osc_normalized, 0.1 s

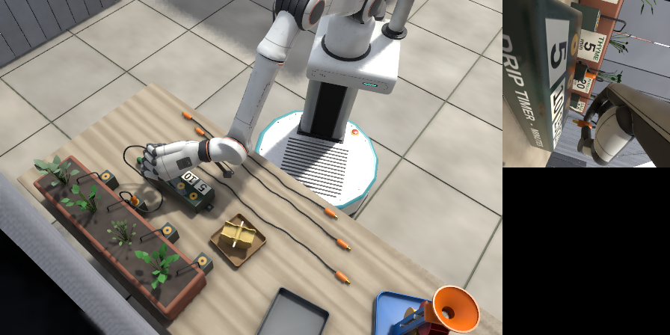R 613 -516 101, -35 -86 -36, 91 -41 10, 0, tips 22 50 154, 27 78 157, 9 64 89, -14 61 79, -31 60 72. Base. Camera 1199 -40 1086, -53 -13 -83, -26 96 1

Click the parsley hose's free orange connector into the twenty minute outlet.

[0.004, -0.001, -0.004, 0.000, 0.000, 0.000, 1.00, 0.000, 0.000, 0.000, 0.000, 0.000, 0.000, 0.000, 0.000, 0.000, 0.000, 0.000, 0.000, 0.000, 0.000, 0.000, 0.000, 0.000, 0.000]
